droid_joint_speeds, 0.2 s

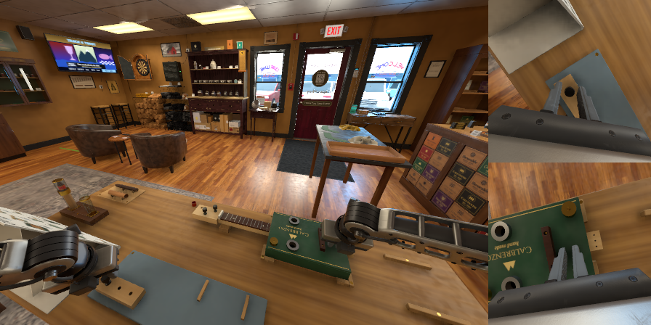R joints 81 44 -100 101 -124 67 75, 522 -200 62, 42 -6 -91, -13 -99 0, 12. L joints 73 97 -103 130 -131 63 84, 312 427 54, 28 22 -93, 62 -79 0, 29. Torso joints 474. Base. Camera 130 17 518, 88 16 -44, 18 -98 0

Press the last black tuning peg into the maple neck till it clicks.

[0.00, 0.00, 0.00, 0.00, 0.00, 0.00, 0.00, 0.89, -0.01, 0.01, -0.01, -0.01, -0.01, -0.02, -0.01, 0.74, 0.000, 0.000, 0.000, 0.00]
